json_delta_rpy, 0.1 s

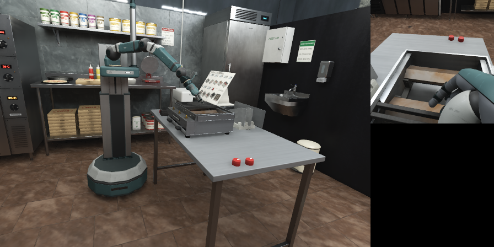R 622 564 966, -13 62 -77, 96 -10 -25, 28, tips 15 18 124, 15 76 126, 7 44 74. Base. Camera 1884 -8 1205, -90 33 -29, 33 94 6

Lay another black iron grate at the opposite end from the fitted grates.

{"arm": {"position": {"x": -18.8, "y": 8.5, "z": 3.6}, "rotation": {"roll": -0.2, "pitch": -0.7, "yaw": 2.1}, "grip": 0.32, "index": {"index_x": 0.0, "index_y": 0.0, "index_z": 1.0}}}
